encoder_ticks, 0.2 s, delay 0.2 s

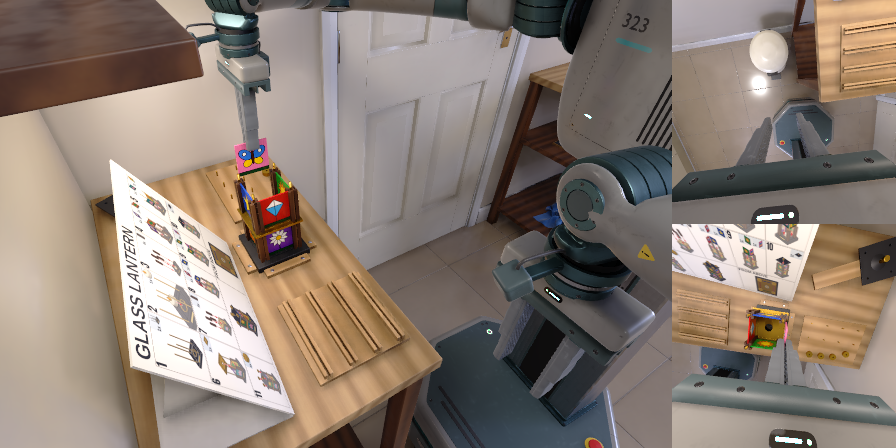R joints 80 65 -73 107 87 -97 37, 563 -417 242, 3 0 -100, 8 -100 0, 2. L joints 87 38 -95 137 84 -88 103, 407 140 178, 0 0 -100, 6 -100 0, 46. Torso joints 762. Base. Camera 719 265 630, -33 -67 -66, -90 45 -1
2963,2784,1215,3269,3039,940,2470,2,3040,2479,972,3612,3001,1051,3225,46,762,0,0,2048

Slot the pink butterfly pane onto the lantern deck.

2962,2780,1216,3276,3040,939,2486,0,3040,2479,972,3612,3001,1051,3225,46,762,0,0,2048
